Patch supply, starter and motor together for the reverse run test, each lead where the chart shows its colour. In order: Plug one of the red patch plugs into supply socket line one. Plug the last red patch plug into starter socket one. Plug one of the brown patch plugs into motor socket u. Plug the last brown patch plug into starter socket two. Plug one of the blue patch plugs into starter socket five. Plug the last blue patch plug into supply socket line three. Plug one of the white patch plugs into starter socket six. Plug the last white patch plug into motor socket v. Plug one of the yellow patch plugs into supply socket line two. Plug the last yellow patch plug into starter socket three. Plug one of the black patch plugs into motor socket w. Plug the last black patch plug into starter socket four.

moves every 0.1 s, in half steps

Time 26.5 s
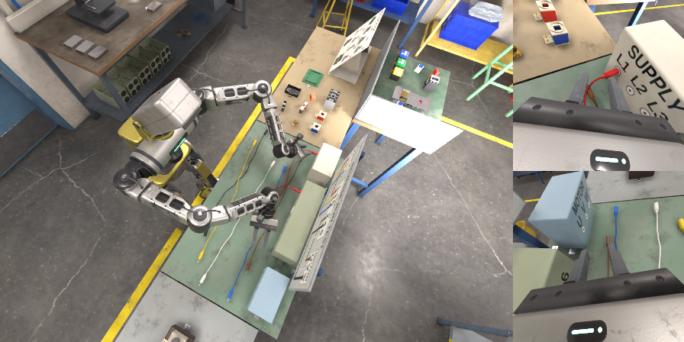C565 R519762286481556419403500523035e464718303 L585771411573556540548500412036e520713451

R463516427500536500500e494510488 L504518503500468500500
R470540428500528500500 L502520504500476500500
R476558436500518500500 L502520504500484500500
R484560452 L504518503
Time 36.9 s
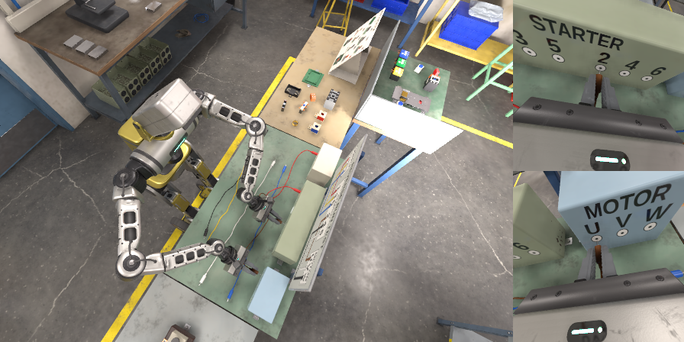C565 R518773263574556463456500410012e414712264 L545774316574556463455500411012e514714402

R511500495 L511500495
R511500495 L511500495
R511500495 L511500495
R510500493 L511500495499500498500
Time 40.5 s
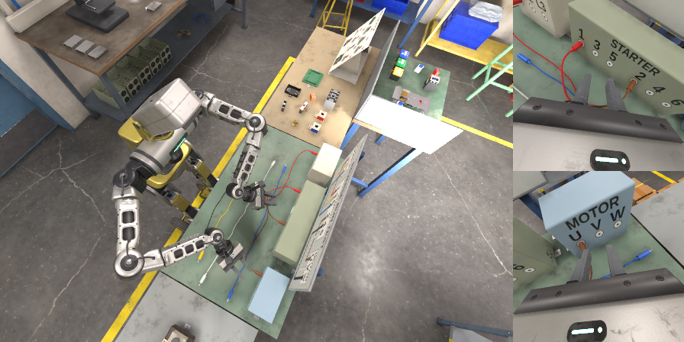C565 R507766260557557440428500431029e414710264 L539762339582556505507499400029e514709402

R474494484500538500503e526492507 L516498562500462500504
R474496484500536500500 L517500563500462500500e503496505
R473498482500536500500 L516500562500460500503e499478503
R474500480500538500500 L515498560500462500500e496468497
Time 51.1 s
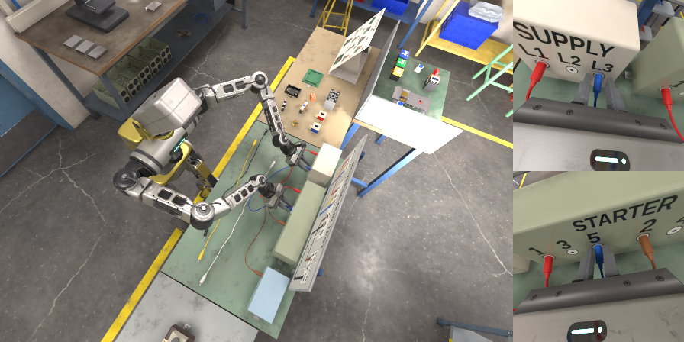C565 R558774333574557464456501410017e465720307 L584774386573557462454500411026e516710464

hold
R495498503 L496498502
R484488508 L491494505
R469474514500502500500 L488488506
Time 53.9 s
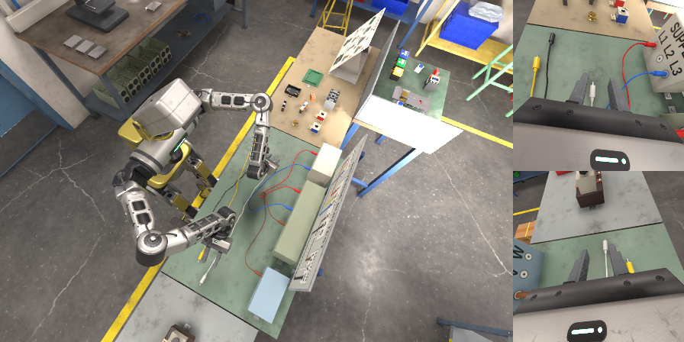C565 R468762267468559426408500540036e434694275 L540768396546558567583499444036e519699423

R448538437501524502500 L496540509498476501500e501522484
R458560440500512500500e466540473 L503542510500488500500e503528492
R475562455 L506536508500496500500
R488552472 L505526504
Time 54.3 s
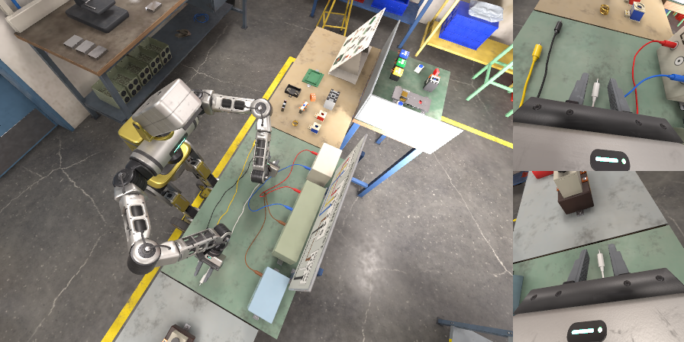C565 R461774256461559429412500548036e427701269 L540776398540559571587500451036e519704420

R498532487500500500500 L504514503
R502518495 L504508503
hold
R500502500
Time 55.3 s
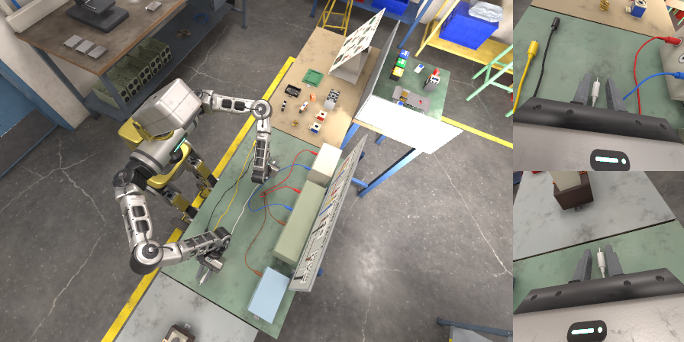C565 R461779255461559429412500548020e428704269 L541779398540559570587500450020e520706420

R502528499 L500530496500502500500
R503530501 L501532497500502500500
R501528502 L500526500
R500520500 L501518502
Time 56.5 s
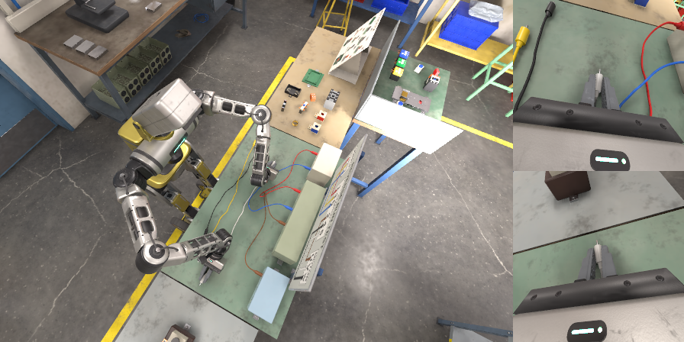C565 R461786255461559429413500548012e431709270 L541786398541559570586500450012e520711418

hold
hold
R502490499 L498482492
R504480500 L494462480
R510474502 L491446464500504500500
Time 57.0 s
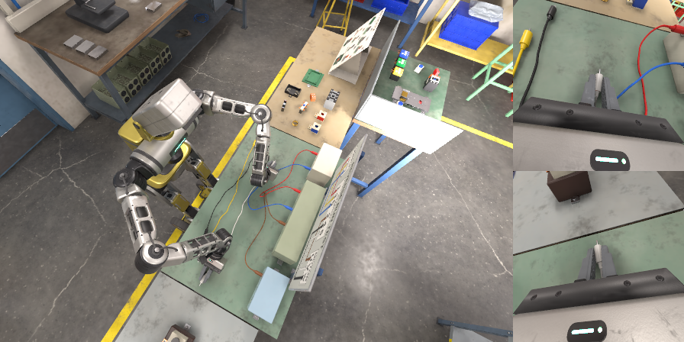C565 R462784255461559429412500548012e431708270 L540782396541559570586500449012e519709417

R516472501500498500500 L490442454500510500500e490462476
R524474499500484500500 L491446446500520500500
R529478499500470500500 L491454442500530500500
R530484501500464500500 L492462439500534500500
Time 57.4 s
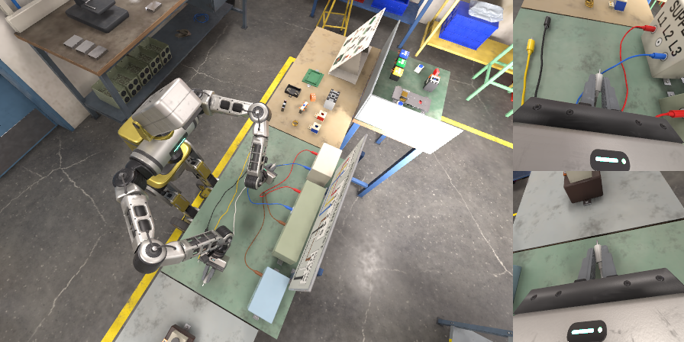C565 R466779255469559425408500538012e430704270 L538771385550559563578500438012e517702412

R531484500500462500500 L492466437500534500500
R531488500500462500500e483498493 L491472433500534500500
R533490499500464500500e476508488 L491478430500534500500
R534492501500464500500e469514484 L491482429500534500500
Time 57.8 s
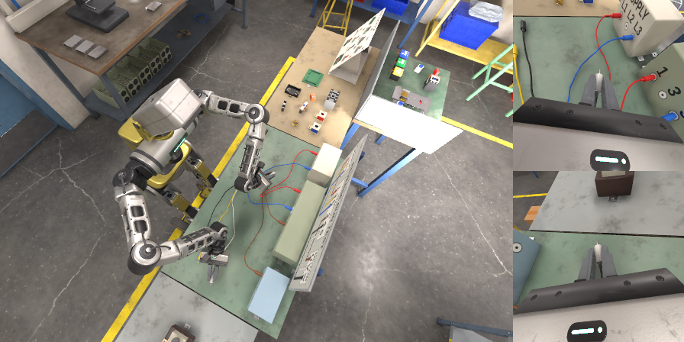C565 R473776255490559420401500512012e426703268 L536765371565559549560500420012e514698406

R534492501499462498500e468512485 L489484429500534500500
R534494501500462500500e471512488 L489488429500534500500
R536494500500464500500e469514487 L489490429500534500500
R536496500500464500500e470516489 L488492428500534500500
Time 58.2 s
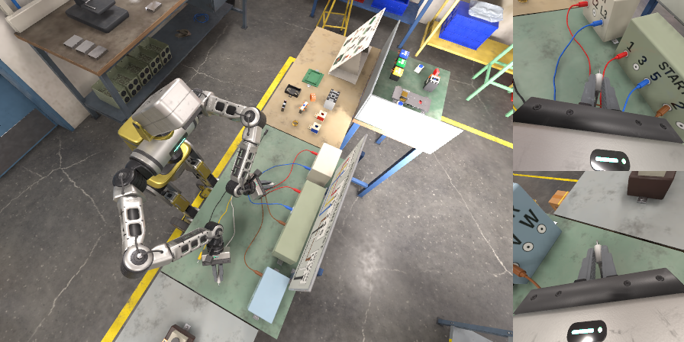C565 R481774255513559420401500484012e420706266 L534762355575559531538500408012e510695399

R534498501500462500500e465516489 L488496428500534500500
R533496499500462500500e463516490 L485498427500534500500
R535496498499462498500 L486500429497534499500
R535498498499462498500 L486502429497534499500
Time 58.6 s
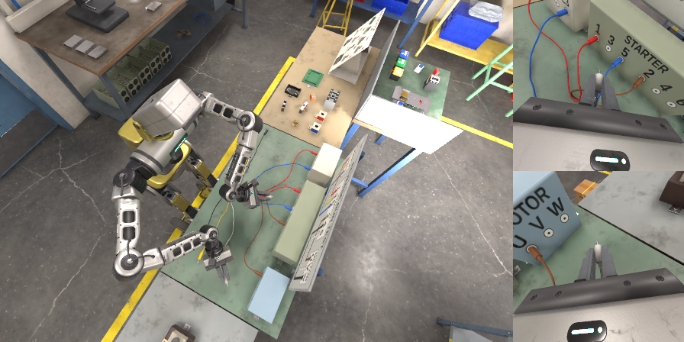C565 R488774255534559427410500457012e413709263 L531761339580558511514500401012e506695394

R534498501502464499500 L486506429500534500500e484498477
R534498501502464499500e470508495 L488508428500534500500
R535498498500464500500e468514494 L488510428500534500500
R534500496500462500500 L488514428500534500500
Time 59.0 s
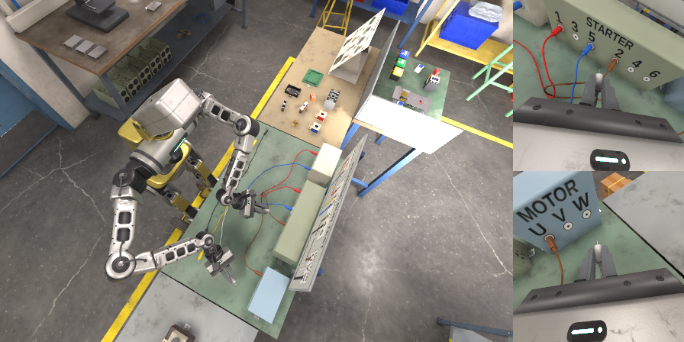C565 R495773255551559437422500437012e407710262 L528762326581558493492500400012e503696389

R535500498500462500500 L489514429500534500500
R535500498500462500500 L491516430498534501500
R535502498500464500500 L496520430498534501500e503536492
R536502495502470499500 L505528426500528500500e498550487
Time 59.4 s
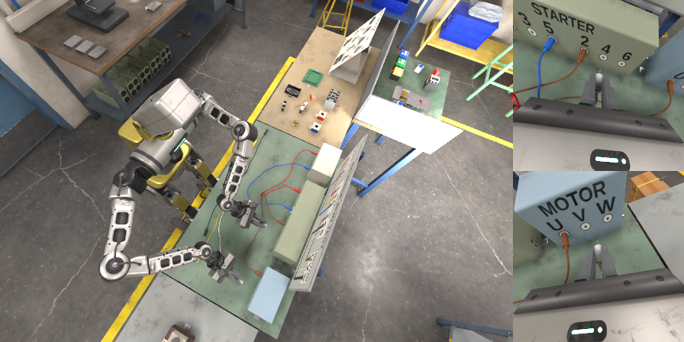C565 R503773254568559456445500416012e403710262 L526766308576559471464500407012e502701386

R536502495502476499500 L513532428500522500500e493560481
R533502494500486500500 L522530442500514500500e491560482
R526502494 L527526460
R516502496 L523518479
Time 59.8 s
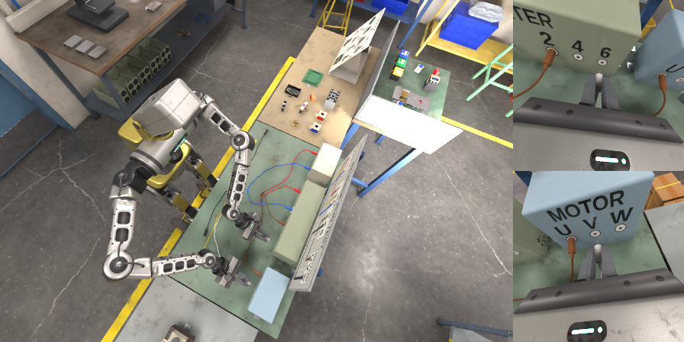C565 R510774253572559464455500411012e406709262 L530773296572559463454500411012e500713382

L513510491
R501500497
L502500499
hold
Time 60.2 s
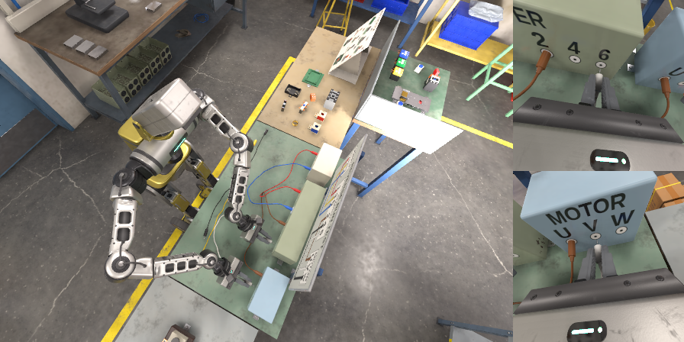C565 R511774252572559464455500411012e407709262 L532774295572559463454500411012e499715382

hold
hold
R503500501 L502500499
R508500498 L507500496
R510500497 L509500495500498500500
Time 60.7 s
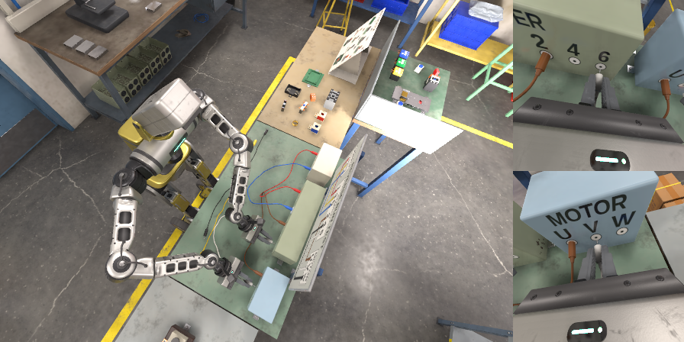C565 R512774252572559464455500411012e408709262 L533774294572559463454500411012e499715381

R510500497 L508500494
R511500495 L510500493
R510500493 L511500495
R511500495 L512500496
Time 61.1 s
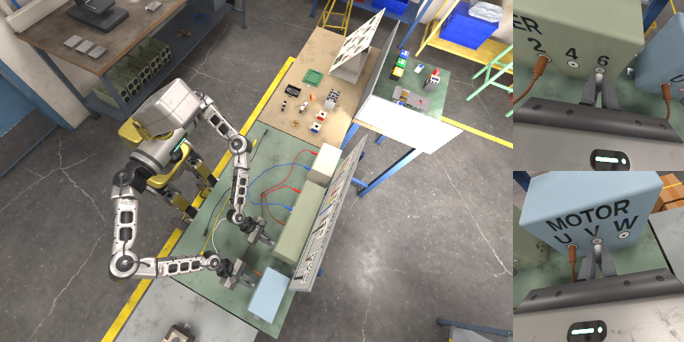C565 R514774251572559464455500411012e410709263 L535774293572559464455500411012e498716380

R511500495 L512500494e499510503
R512500494 L514500493e500518500
R514500493 L516500492
R516500492 L516500492
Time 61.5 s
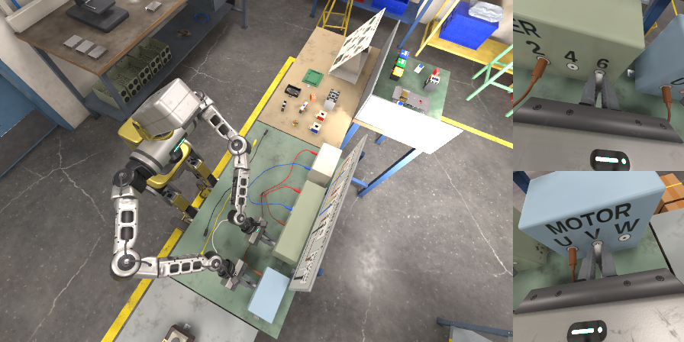C565 R515774250572559464455500411012e411709263 L536774292572559464455501410012e497718380

R519500488 L520500490
R520500487 L523500488497502499500
R522500486 L525500487
R521500489 L523500488
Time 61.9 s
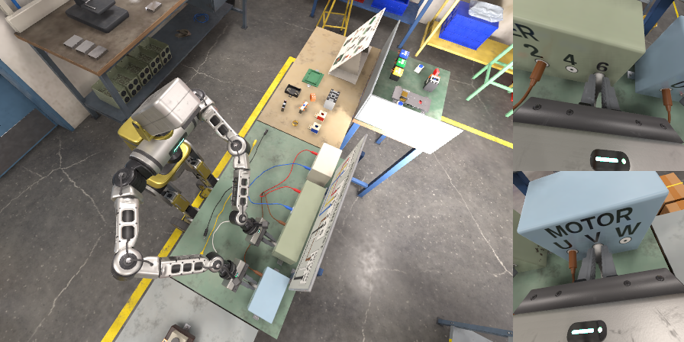C565 R516774250572560464455500411012e413709264 L537774292572560464455500411012e497719380

hold
R516500492 L518500491
R512500492 L514500493
R508500494 L509500495
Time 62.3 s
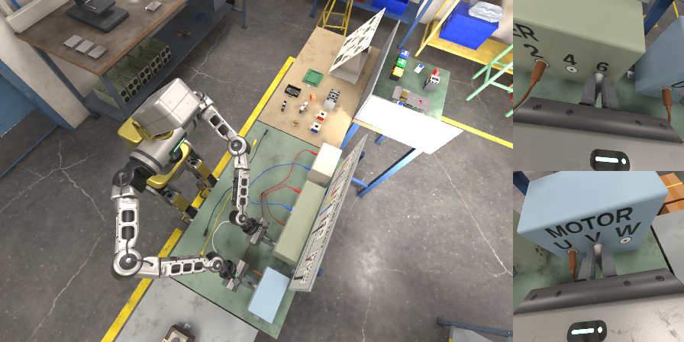C565 R516774250572560464455500411012e413709263 L537774292572560464455500411012e497719380

R504500498 L505500497
R500500500 L502500499
R498500501 L498500501
R496500502
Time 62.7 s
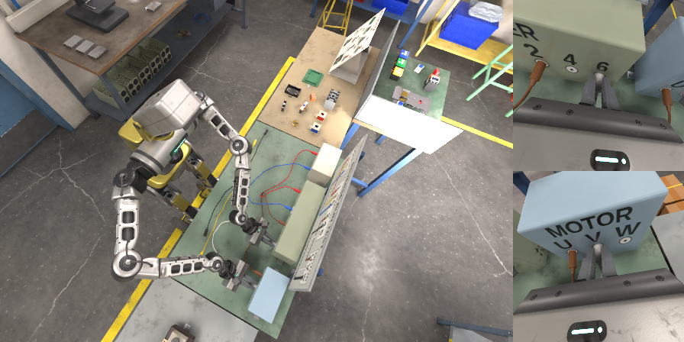C565 R516774250572559464455500411012e412709263 L537774292572559463455500411012e498719381

hold
hold
R498500501500500500514 L500500500500500500514
R500500500
R498500501
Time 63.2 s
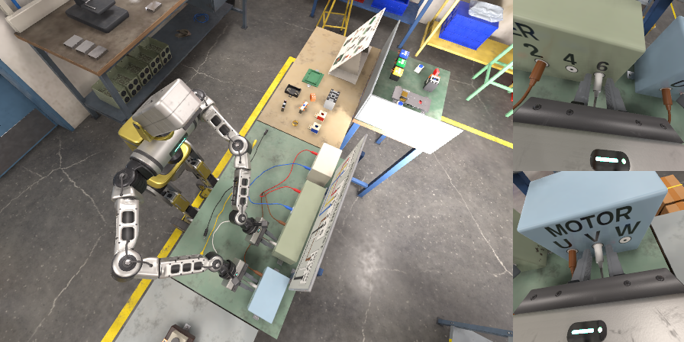C565 R516774250572559464455500411026e412710263 L537774292572559463455500411026e498719381

R496498502 L496498502
R489494505 L484488508
R483486506 L471474517500498500500
R476480510 L458464532500488500500
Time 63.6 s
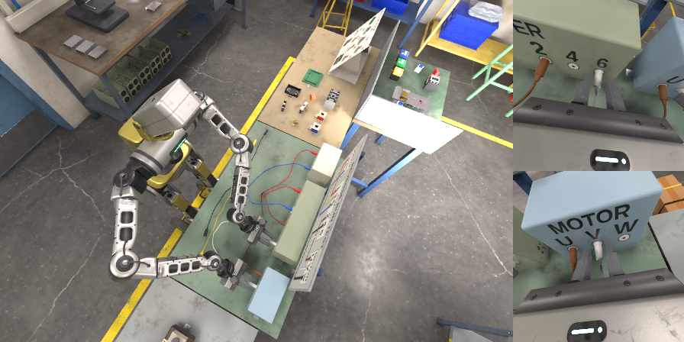C565 R514773251572559464455500411026e410709263 L534772294572559463455500411026e499716382

R470476515500502500500 L450458548500478500500
R464476518501516502500 L450462566500470500500
R461474520501528502500 L459470583501464502500
R460478523502534499500 L474482599501462502500
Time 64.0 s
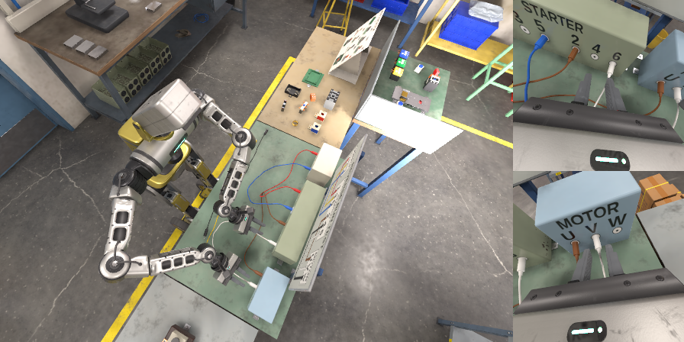C565 R507767255568559456446500416026e404707262 L524764307578559478474499404026e502709385

R457480522502536499500e505490502 L486492604500460500500e519482524
R455484523500536500500 L491498606500460500500
R456486524501536502503 L491500606501460502503
R455490525501536502500 L491500606501460502500e514476524
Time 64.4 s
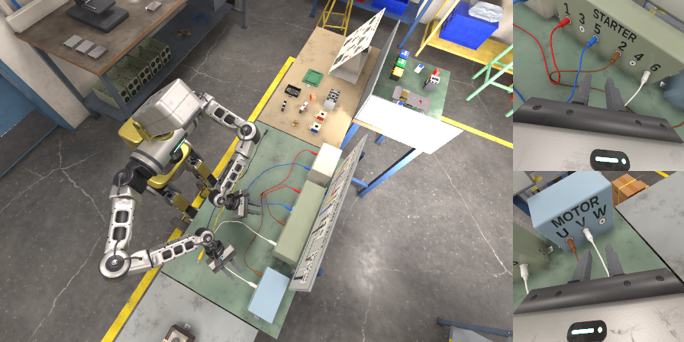C565 R497764260554560441426501433029e406706263 L521762329580559500501499400028e507707391

R455492525501536502500 L491500606501460502503e508456521
R455496525500536500500 L491498606501460502500e503446519
R455498527500536500504 L491500606501460502503e498440519
R454498528501536502500 L491502606501460502500e494438519
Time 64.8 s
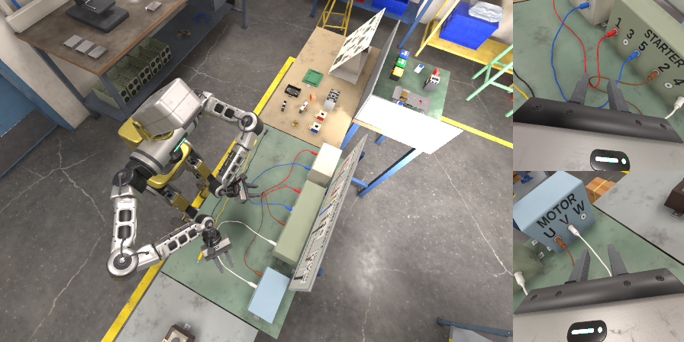C565 R487762265537560429411501455033e413705264 L519762351577560522529499404034e508696395

R453498526501536502503 L489500607501458502500e493442522
R453500526501536502500 L490500608501458502500e503460532
R454500528501536502500 L489500607501460502500e515478542
R456498529500536500500e536496513 L489500607501460502500e510472542
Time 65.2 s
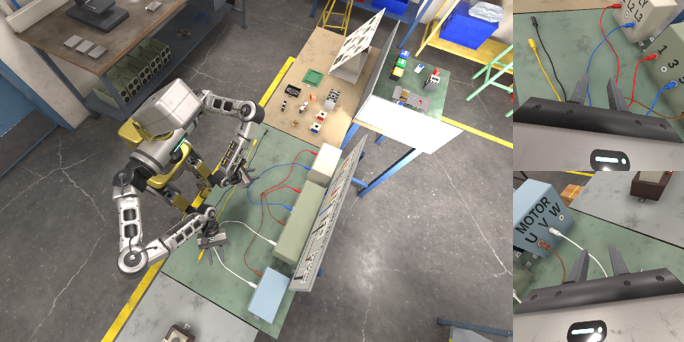C565 R477762271516561422402501480036e420706266 L517762374567561543555499416034e508687402

R456498529500536500500e537488515 L489500607500460500503e510472546
R453500526501536502500e532484515 L488500605498460501500e517484556
R453502526501536502500e530484514 L490500604499460503500e522492565
R455508525501536502500e527484513 L490498604501460502500
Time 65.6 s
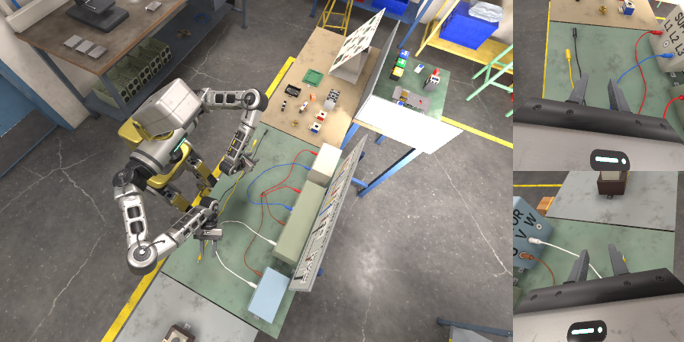C565 R467762277495561421400501507036e427703269 L515762397551562560576499436037e512683414

R455516523500536500500e529484517 L489500602501460502500
R461526515500536500500e525490514 L489504602501462502500
R466538508503534501500e519500511 L493514600500464500500
R475548499503522501500e514506506 L503538590500476500500e517532577
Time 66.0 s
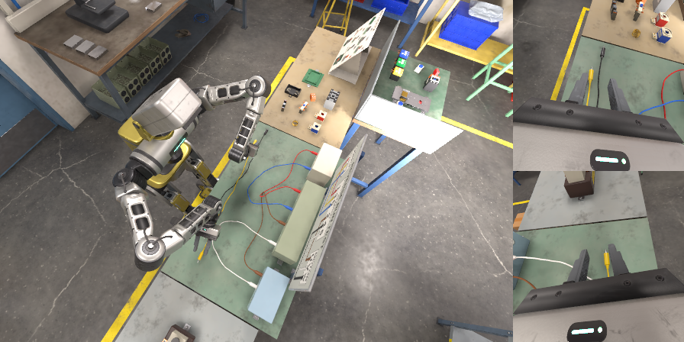C565 R458767281475561425405500532036e432701272 L513763419532562572591500459037e515683431

R487550491e507512501 L511560575
R495542489e504516498 L514564549
R497530490500500500500 L513552525
R499520494 L509534509
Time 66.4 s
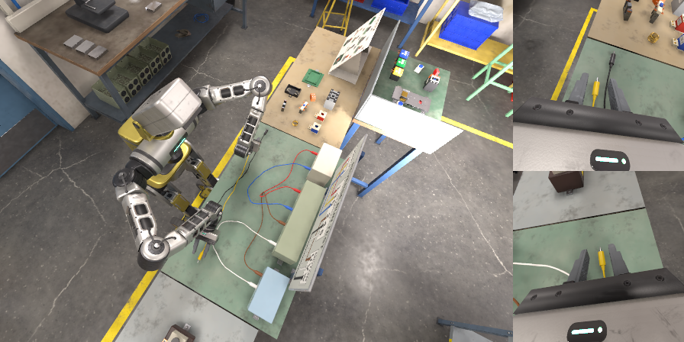C565 R456776279472562426407500536036e433704272 L515775430529562573593500463037e518691439

R501510497 L505518504
L502508499500500500500
hold
hold
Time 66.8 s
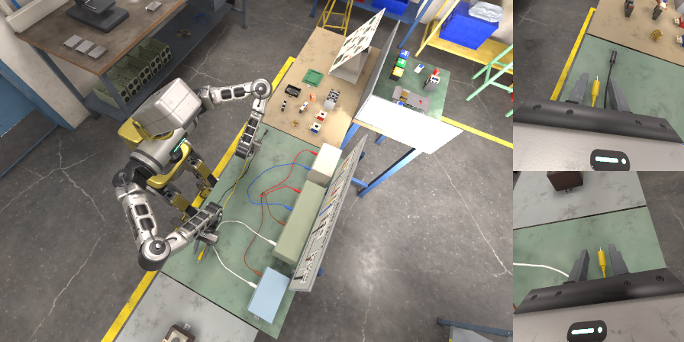C565 R456778279472562426407500536036e434705272 L516778431529562573593500463037e519693438

R500500500
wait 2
R499510498500500500489 L501514502500500500483
R498520496500502500484 L503530501500502500500e508530503
R499530498 L503534501
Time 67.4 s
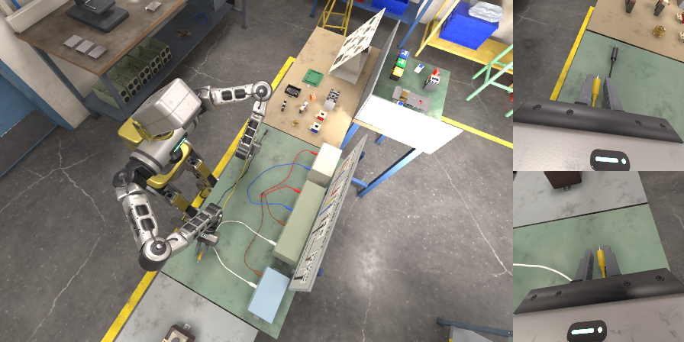C565 R456780278471562427407500536020e434706272 L516782431529562573593500463020e519696438

R500530500 L500528500
R500526500 L500518500
R499520498 L500510500
R500512500 L500504500
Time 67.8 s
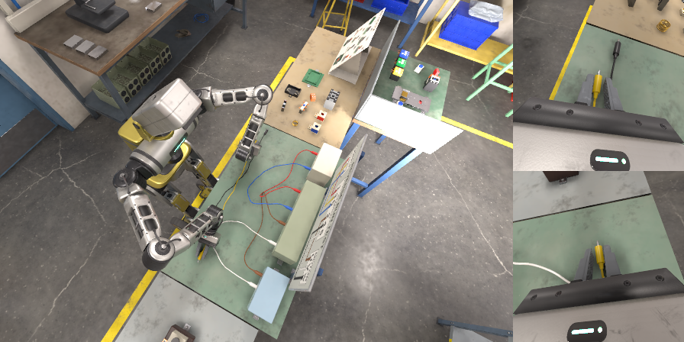C565 R456786278471561427407500537020e435709272 L516785431530562573593500462020e520700437

R500506500
hold
hold
R500500500500500500480 L500500500500500500480
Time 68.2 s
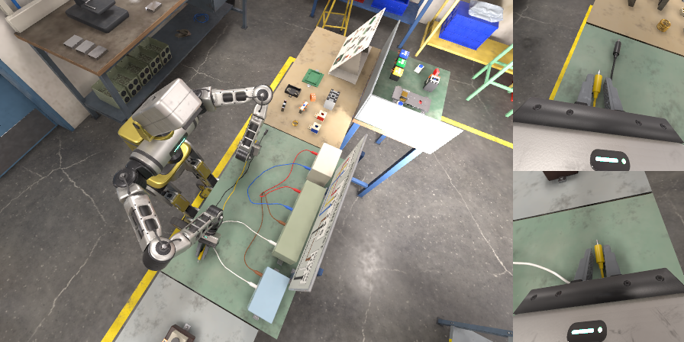C565 R456786278471562427407500536020e436710272 L516785431530562573593500462020e520700437

hold
hold
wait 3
R506482508 L502486499
R514462518 L504472498
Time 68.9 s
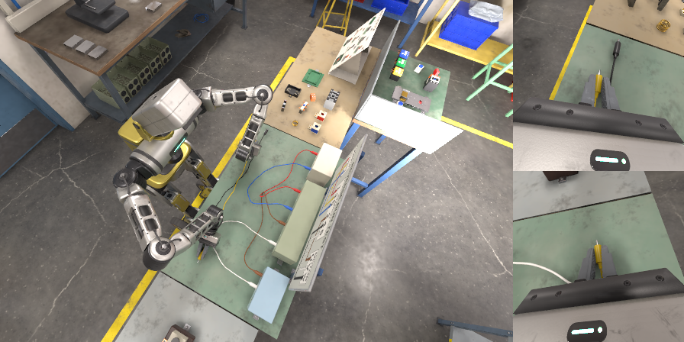C565 R457785279471562427407500536012e436709273 L516784431530562573593500462012e520699437

R529446530500498500500 L512460496
R542440539500494500500e536454531 L522456491500502500500
R553444543500482500500e544444543 L532458488500514500500
R558452544500472500500e540450543 L539464485500528500500
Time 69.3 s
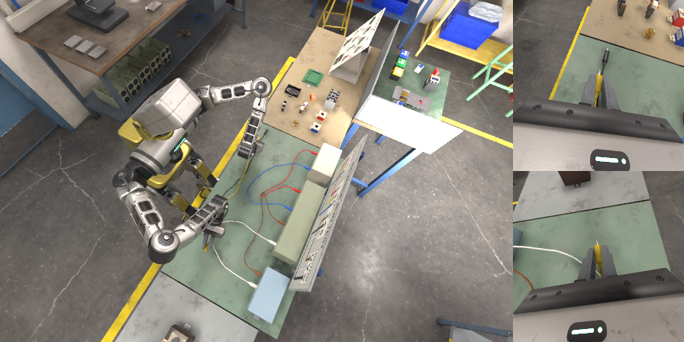C565 R465773286476562425405500530012e442700278 L521776429533562571591500459012e518692440

R560462548500466500500e538452548 L541470484502536499500
R563468549500466500500e537454551 L544474480502540499500
R565472548500466500500e533468546 L546480481500540500500e494492528
R566476550500466500500 L550482479500538500500e496502540
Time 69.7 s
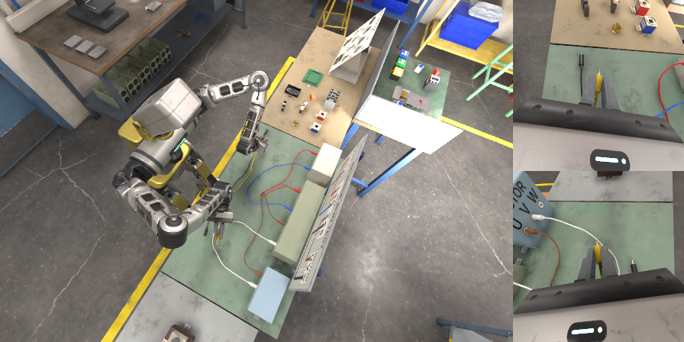C565 R478765297495561421400500506012e450692288 L530770425551562560576500435012e516688444

R567482551500466500500 L550488479500538500500e497512547
R567486553500466500500 L549488477500540500500e496518554
R567488553501466497500 L547490478500540500500e494526559
R566492554502466499500 L550494479500538500500e492530560
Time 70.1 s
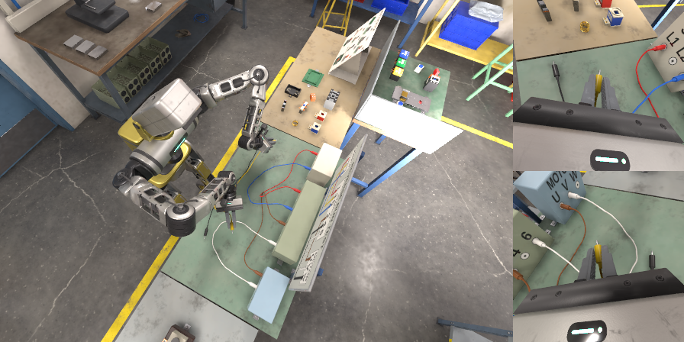C565 R493762308515561423402500481012e455690297 L541767420566562543554500416012e515692455

R566494554500466500500 L549496477499538498500e491532561
R567496556500466500500 L549496477499540498500e486534561
R565500557500466500500 L549498477500540500500e483536563
R567502556500466500500 L549498477500540500500e479536560
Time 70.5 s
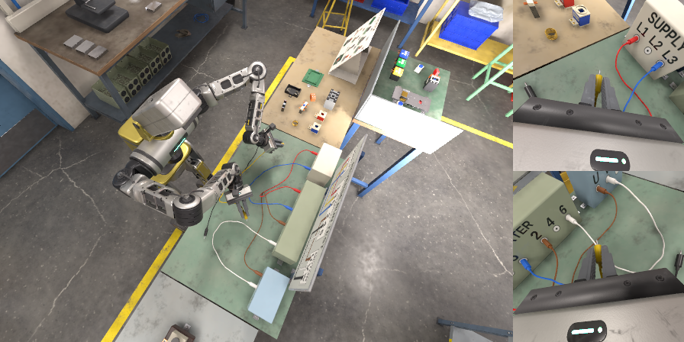C565 R507761320534562429410500457012e460689305 L551766415576562522528500404012e513699467

R567504556502464499500e515516521 L549500477500540500500e478536554
R566506554502464499500 L549502477500538500500e478534549
R567508551500466500500 L549502477500538500500e477536543
R569510552499466498500 L549504477498540501500e478530536
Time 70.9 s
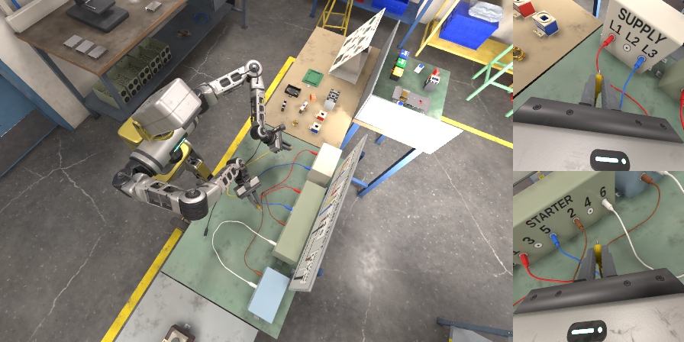C565 R521762332551562440424500435012e463692310 L562767411579562500500500400012e508707477

R568514550502466499500 L549506477498540501500e483518524
R569516548502466499500 L547506478500540500500
R569520543500466500500 L546510476500540500500
R574522539500466500500 L546512476498538501500
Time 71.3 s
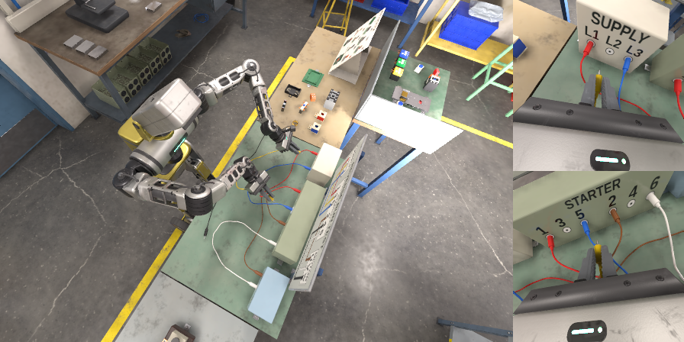C565 R537766342564562454442500418012e466697315 L572768406575562477470500404012e505709481

R581526531502472499500 L548514476498530501500
R583530523502480499500 L550516475499522498500
R572528508e513558520 L543518478500512500500
R555524497 L530518485500504500500
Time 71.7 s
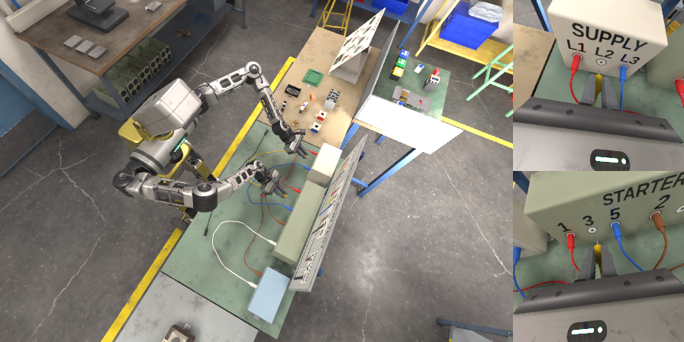C565 R553771347570562465455500411012e469706320 L583772401570562464455500411012e509709477

R533518490 L518510491
R516510492 L507504496
R505504497 L502502499
R502500499
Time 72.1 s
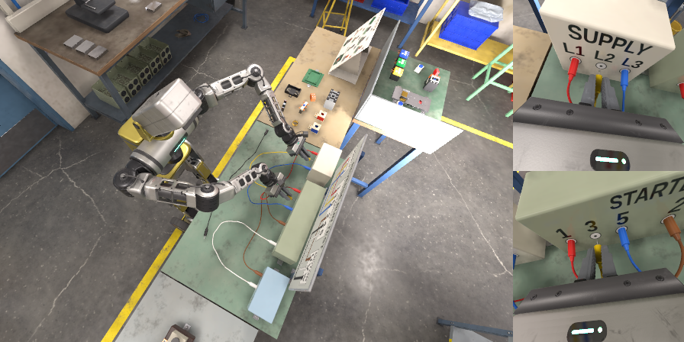C565 R558774346571562465455500411012e470711322 L585773400570562464454500411012e510710474

hold
hold
L500500500
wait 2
R504500498 L504500498
R507500496 L507500496
R510502497500498500500 L508500494500502500500
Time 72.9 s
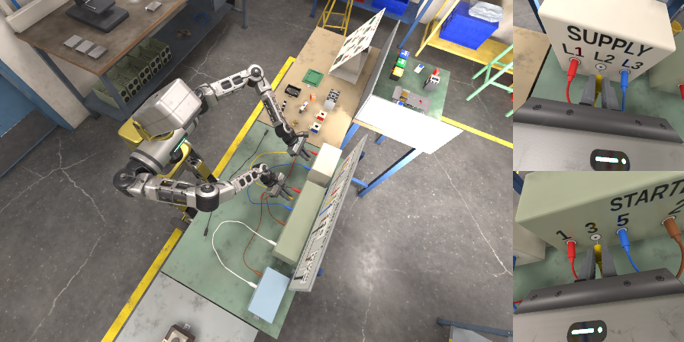C565 R559774346570562465455500411012e470711322 L586773399570562464454500411012e511710474

R512500496 L510500493
R511500495 L511498495
R509500495 L511500495
R510500493e501514497 L511500495
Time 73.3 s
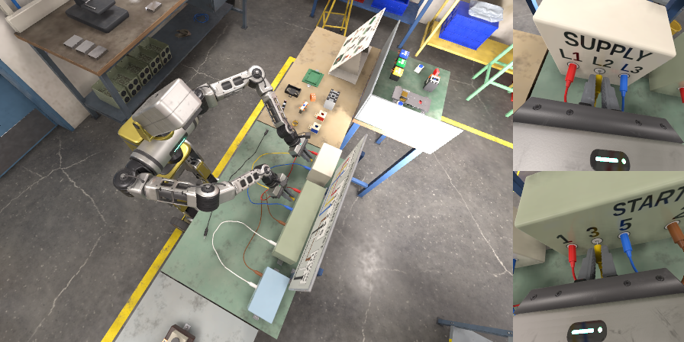C565 R561774345571562466456500410012e470712322 L588773398570562463454500411012e512709472

R512500492e502516499 L512500494
R515500490e501512502 L514500493
R517500489e502512504 L516500492
R517500489e502512504 L516500492
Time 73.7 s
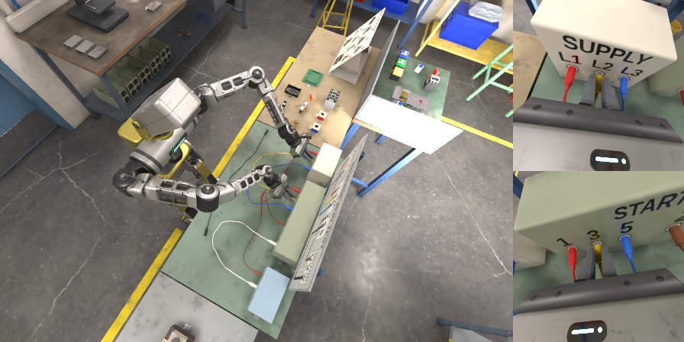C565 R562774344570562466456500410012e470715322 L589773398570562464454500411012e513709470

R520500487 L520500490
R522500486 L523500488
R526500485498500496500 L527500486
R528500484 L527500486
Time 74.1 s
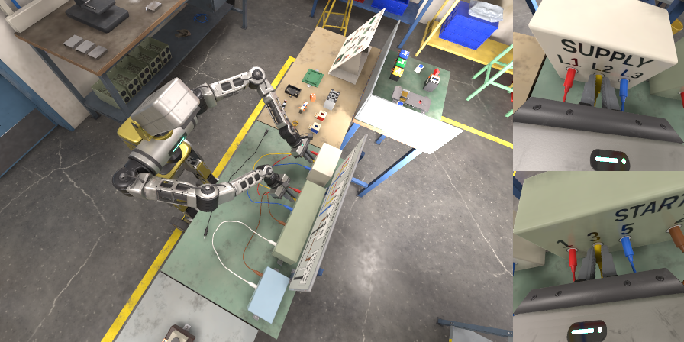C565 R563774344570563465455500410012e470716323 L590773397569563464454500411013e514708468

hold
R517500489 L518498491
R513500491 L512498494
R510500493 L509498495
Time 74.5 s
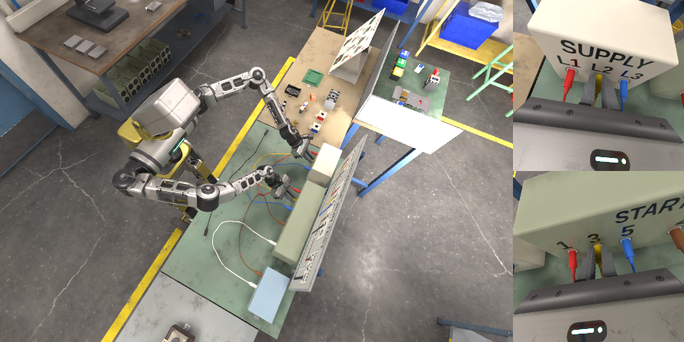C565 R563774344570563465455500410012e470716323 L590773397569563464454500411012e514708468

R504500495 L505498497
R501500497 L502498499
R499500498 L498498501
hold
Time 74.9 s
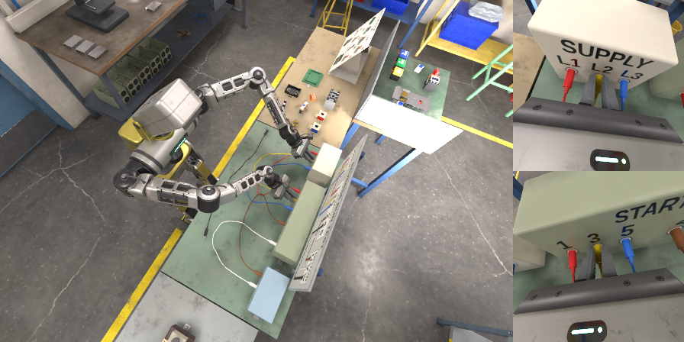C565 R563774344571562465456500410012e470715322 L590773397570562464454500411012e513709470

R499500498
hold
hold
R499500498500500500514 L500500500500500500513
R501500497
